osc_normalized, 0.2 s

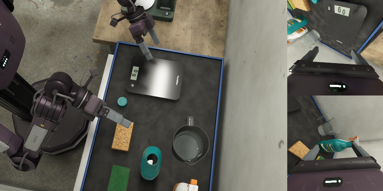R 589 -180 225, 88 -20 -43, 34 -34 88, 110. L 635 124 147, 54 -47 -70, 10 86 -50, 110. Camera 687 -364 1016, -6 33 -94, 98 18 0

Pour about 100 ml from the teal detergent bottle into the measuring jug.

[-0.020, -0.029, -0.074, 0.217, 0.018, -0.035, -1.00, 0.045, 0.026, -0.049, -0.029, -0.040, 0.010, -1.00]
